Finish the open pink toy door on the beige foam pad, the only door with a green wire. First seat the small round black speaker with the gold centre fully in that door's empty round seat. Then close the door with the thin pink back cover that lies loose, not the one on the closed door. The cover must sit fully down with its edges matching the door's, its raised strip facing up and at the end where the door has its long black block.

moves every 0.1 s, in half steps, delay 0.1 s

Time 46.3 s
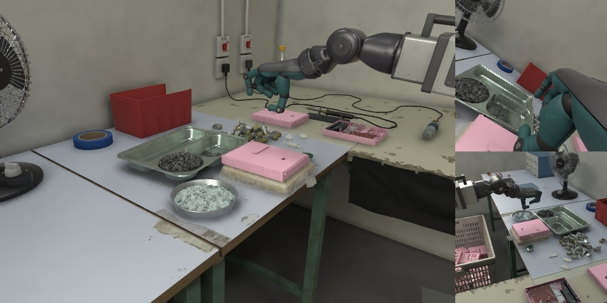C522 R519550452464591517427460555028t516515607i516580606m506536586r491532578l482532570e580518416

done
